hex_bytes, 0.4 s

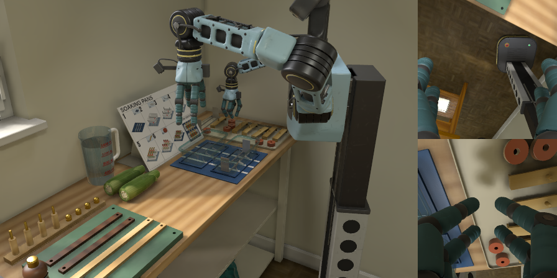R 99 697 1849, 0 100 0, 66 0 75, 16, tips 18 -16 131, 19 16 131, -19 16 131, -19 -16 131. L -51 358 978, 0 100 0, 15 0 99, 112, tips 19 66 131, 19 -66 131, -19 -66 131, -19 66 131. Base. Camera 824, -1 41 91, 100 2 0

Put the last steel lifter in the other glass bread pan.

808807807800800800DC380080080080080080080080080080080080080780B7FF8008008000008008008008008008008008008008008008007C44BEA64
